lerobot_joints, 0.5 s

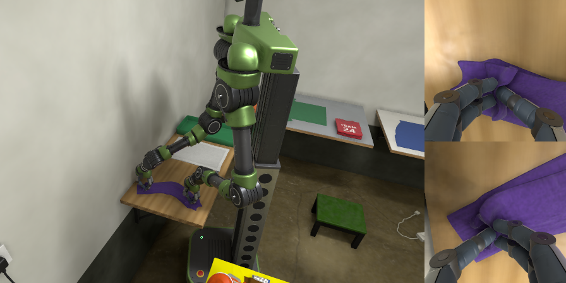R joints -28 6 65 -35 -44 -123, 495 -47 822, 0 -1 -100, -99 17 0, 0, tips 0 -8 145, 12 6 147, -12 5 147. L joints -60 -27 96 -32 -37 -130, 228 39 825, 0 0 -100, 87 -50 0, 0, tips 0 10 145, 12 -6 146, -12 -4 146. Torso joints 815. Base. Camera 191 1087 1959, -4 -82 -57, -100 0 7
{"right_j1.pos": -28.5, "right_j2.pos": 6.3, "right_j3.pos": 65.5, "right_j4.pos": -35.0, "right_j5.pos": -44.2, "right_j6.pos": -122.5, "right_grip.pos": 0, "right_thumb_x.pos": 0.0, "right_thumb_y.pos": -7.7, "right_thumb_z.pos": 145.3, "right_index_x.pos": 11.5, "right_index_y.pos": 5.9, "right_index_z.pos": 146.6, "right_middle_x.pos": -11.5, "right_middle_y.pos": 4.8, "right_middle_z.pos": 146.9, "left_j1.pos": -59.8, "left_j2.pos": -26.9, "left_j3.pos": 95.9, "left_j4.pos": -31.9, "left_j5.pos": -37.4, "left_j6.pos": -130.0, "left_grip.pos": 0, "left_thumb_x.pos": 0.0, "left_thumb_y.pos": 9.8, "left_thumb_z.pos": 145.4, "left_index_x.pos": 11.5, "left_index_y.pos": -5.8, "left_index_z.pos": 146.1, "left_middle_x.pos": -11.5, "left_middle_y.pos": -4.5, "left_middle_z.pos": 146.1, "t1.pos": 815.3, "forward.pos": 0.0, "left.pos": 0.0, "turn_left.pos": 0.0}

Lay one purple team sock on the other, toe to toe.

{"right_j1.pos": -28.6, "right_j2.pos": 6.4, "right_j3.pos": 65.3, "right_j4.pos": -35.1, "right_j5.pos": -44.1, "right_j6.pos": -122.3, "right_grip.pos": 0, "right_thumb_x.pos": 0.0, "right_thumb_y.pos": 1.6, "right_thumb_z.pos": 141.2, "right_index_x.pos": 11.5, "right_index_y.pos": -1.2, "right_index_z.pos": 143.9, "right_middle_x.pos": -11.5, "right_middle_y.pos": -3.0, "right_middle_z.pos": 143.7, "left_j1.pos": -59.7, "left_j2.pos": -26.6, "left_j3.pos": 95.3, "left_j4.pos": -32.2, "left_j5.pos": -37.0, "left_j6.pos": -129.8, "left_grip.pos": 0, "left_thumb_x.pos": 0.0, "left_thumb_y.pos": 0.9, "left_thumb_z.pos": 141.7, "left_index_x.pos": 11.5, "left_index_y.pos": 0.5, "left_index_z.pos": 143.5, "left_middle_x.pos": -11.5, "left_middle_y.pos": 1.3, "left_middle_z.pos": 143.8, "t1.pos": 815.1, "forward.pos": -0.1, "left.pos": 0.0, "turn_left.pos": 0.0}
